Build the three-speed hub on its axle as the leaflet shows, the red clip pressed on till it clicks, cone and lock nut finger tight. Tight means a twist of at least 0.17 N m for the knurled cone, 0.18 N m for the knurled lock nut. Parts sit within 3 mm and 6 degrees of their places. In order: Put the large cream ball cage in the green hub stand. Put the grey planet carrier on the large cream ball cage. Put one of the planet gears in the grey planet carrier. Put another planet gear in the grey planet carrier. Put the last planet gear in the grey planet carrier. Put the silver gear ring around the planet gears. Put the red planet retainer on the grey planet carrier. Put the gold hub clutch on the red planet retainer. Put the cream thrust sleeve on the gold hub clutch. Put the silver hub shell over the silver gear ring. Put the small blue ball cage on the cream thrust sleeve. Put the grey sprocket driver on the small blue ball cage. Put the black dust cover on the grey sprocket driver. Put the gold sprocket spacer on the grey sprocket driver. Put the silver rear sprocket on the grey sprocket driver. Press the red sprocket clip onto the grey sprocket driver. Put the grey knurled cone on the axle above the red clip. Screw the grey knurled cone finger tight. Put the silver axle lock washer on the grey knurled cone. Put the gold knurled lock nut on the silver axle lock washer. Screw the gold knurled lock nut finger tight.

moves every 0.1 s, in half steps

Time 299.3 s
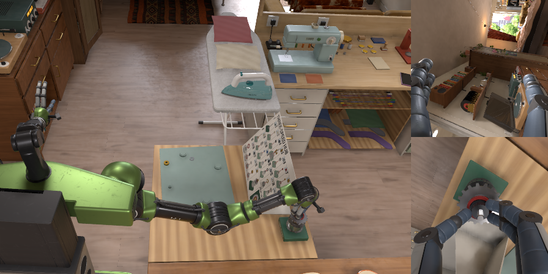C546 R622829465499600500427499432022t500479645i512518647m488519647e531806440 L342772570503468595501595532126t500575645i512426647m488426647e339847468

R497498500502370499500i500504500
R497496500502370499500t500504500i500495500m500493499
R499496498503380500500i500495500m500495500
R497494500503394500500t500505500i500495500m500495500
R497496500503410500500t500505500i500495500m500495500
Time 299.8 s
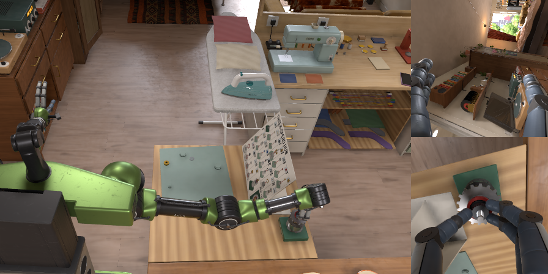C546 R622829465500600499499499400019t500481645i512517647m488517647e538789438 L342772570503468595501595532126t500575645i512426647m488426647e339847468

R497496500503452500500t500499500i500495500m500499500
R496496498502502499500t500499500i500495500
R497496500502546499500t500503499i500499499m500497499
R497498500502578499500t500508498i500496498m500494498
R497498500500602500500t500509497i500495497m500493497
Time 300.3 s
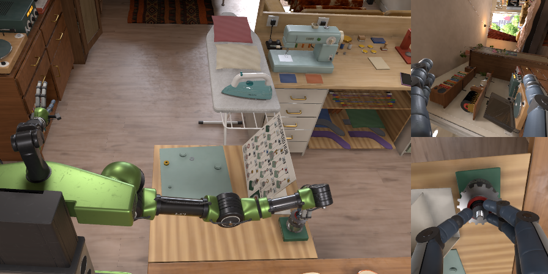C546 R622829465500600500502500400016t500482646i512514647m488517647e538789438 L342772570503468595501595532126t500575645i512426647m488426647e339847468

R496498498500620500500i500495498m500492497
R496496498502630499500
R497496500502634499500
R497496500502636499500t500508497i500495498m500492498
R499496498500614497500t500504499i500497499m500496499
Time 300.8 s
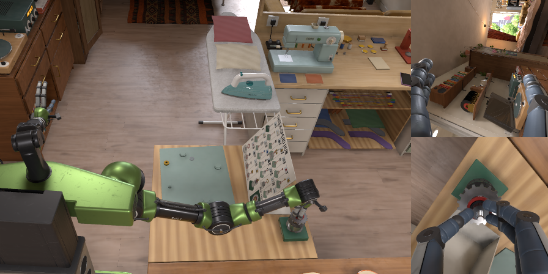C546 R622829465499600500428499430015t500483645i512513646m488516647e531805440 L342772570503468595501595532126t500575645i512426647m488426647e339847468

R497496500500572497500t500500501i500500501m500501500
R497496500500512497500t500498500i500502500m500502500
R497496500499452498500t500497500i500503500m500503500
R497498500500408500500t500496499i500504499m500504499
R497498500500382500500t500496500i500506500m500504500
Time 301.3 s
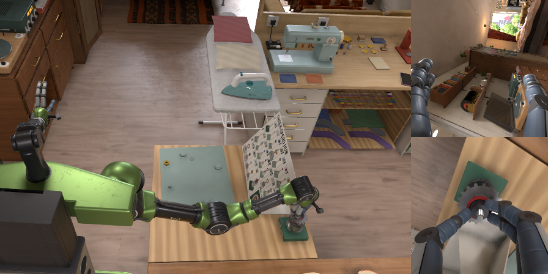C546 R622829465500600500422500437021t500480645i512517646m488519647e530807441 L342772570503468595501595532126t500575645i512426647m488426647e339847468

R499496498502372499500i500506500m500503500
R497496500502368499500i500504500
R499496498502374499500t500505500i500495500m500495500
R497496500503388500500i500495500
R497496500503402500500t500505500m500495500
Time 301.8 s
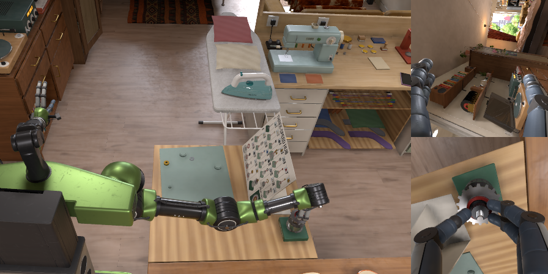C546 R622829465500600499493499400021t500481646i512518647m488518647e537792438 L342772570503468595501595532126t500575645i512426647m488426647e339847468

R497496500503430500500i500495500m500495500
R496494498502478499500t500500499i500495500m500499500
R496496498502524499500i500495500
R496496498502562499500t500505499i500499499m500497499
R497498500500590500500t500509498i500497498m500493498
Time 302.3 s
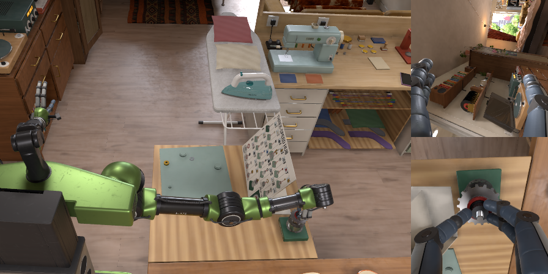C546 R622829465500600500507500400018t500481645i512514647m488517647e539787438 L342772570503468595501595532126t500575645i512426647m488426647e339847468

R497498500500612500500t500509497i500497498m500492497
R497498500500626500500t500509497i500496498m500491497
R496498498502632499500t500509497i500495498m500490497
R496496498502636499500
R497496500502630499500
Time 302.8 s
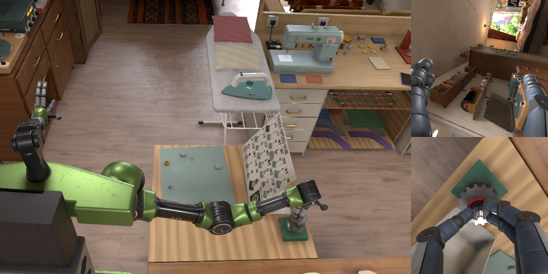C546 R622829465499600499435499424015t500483645i512514646m488516647e531804440 L342772570503468595501595532126t500575645i512426647m488426647e339847468

R498496501500598497500
R498496501500558497500
hold
hold
hold
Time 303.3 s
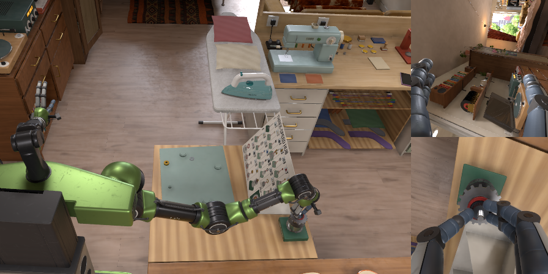C546 R622829465500600500409500458015t500483645i512514646m488517647e529808442 L342772570503468595501595532126t500575645i512426647m488426647e339847468

hold
R498498501500496500500t500506498i500496499m500492497
R498498501500488500500t500502499i500499499m500497499
R497498502500454500500t500499500i500501500m500501500
R496498501500418500500t500498500i500502500m500502500
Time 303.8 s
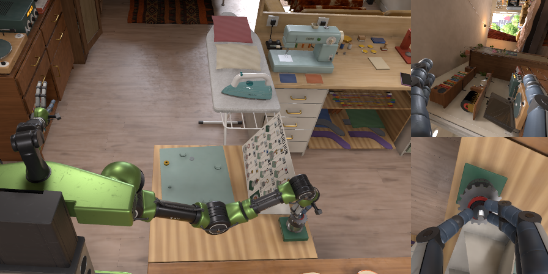C546 R622829465500600500414500449018t500482645i512516646m488518647e529808442 L342772570503468595501595532126t500575645i512426647m488426647e339847468

R496498501500388500500t500497500i500503500m500503500
R497498500500374500500t500496500i500503500m500505500
R499498498502368499500t500495500i500505500
R499494498502370499500t500504500i500497500m500493499
R499494498504382499500t500505500m500493499
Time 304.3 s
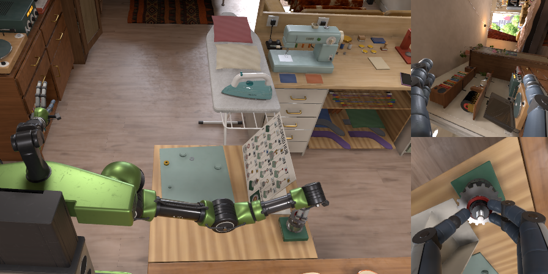C546 R622829465500600498478498402022t500480645i512519646m488519647e535798438 L342772570503468595501595532126t500575645i512426647m488426647e339847468

R497494500504396499500m500493499
R497496500503410500500t500499500i500496500
R497496500503452500500t500502499i500499500
R497496500502502499500t500506498i500497499m500496499
R497496500502544499500t500510497i500495498m500493497
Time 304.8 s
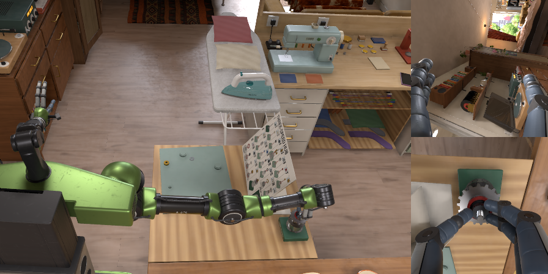C546 R622829465500600500516500401016t500482645i512515646m488516647e540782438 L342772570503468595501595532126t500575645i512426647m488426647e339847468

R497498500500578500500t500508497
R498496497500602500500i500495498m500492497
R498496497500620500500t500507498
R499496498502630499500
R499496498502634499500t500506499i500497499m500493498
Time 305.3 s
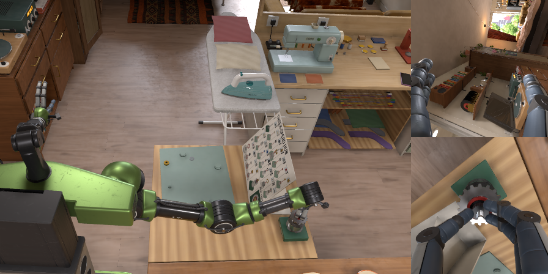C546 R622829465499600499449499414015t500483645i512514646m488515647e533800438 L342772571503468595501595532126t500575645i512426647m488426647e339847468

R499496498502636499500t500506498
R499496498500614497500t500503499i500498500m500497499
R497496500500572497500t500500499i500499500m500500499
R497496500500512497500t500498500i500501500m500501500
R497496500500452500500t500497500i500503500m500502500
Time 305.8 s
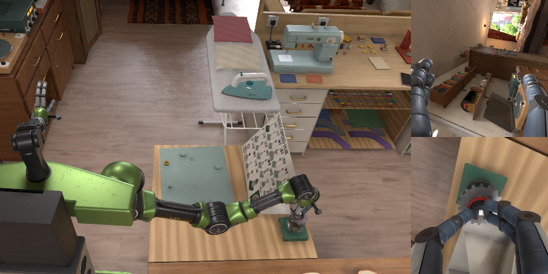C546 R622829465500600500413500452018t500481645i512515646m488517647e529808442 L342772571503468595501595532126t500575645i512426647m488426647e339847468

R497498500500408500500t500496500i500504500m500503500
R497498500500382500500i500504500m500504500
R497498500502372499500i500504500m500504500
R497496500502368499500i500503500
R497496500503374500500t500504500i500496500m500494499
